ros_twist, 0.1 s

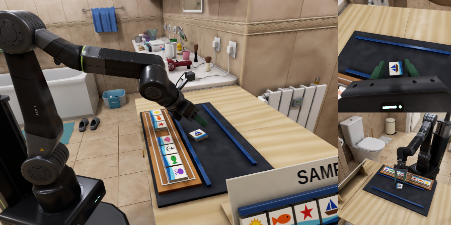R 564 200 80, 48 49 -73, 72 -70 0, 56. Base. Camera 663 -418 430, -28 85 -45, 96 28 -6

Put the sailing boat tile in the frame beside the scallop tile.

twist: {linear: {x: 0.002, y: 0.001, z: -0.132}, angular: {x: 0.00, y: 0.00, z: 0.00}}
gripper: {position: 0.056}
cmd_vel: {linear: {x: 0.000, y: 0.000}, angular: {z: 0.00}}
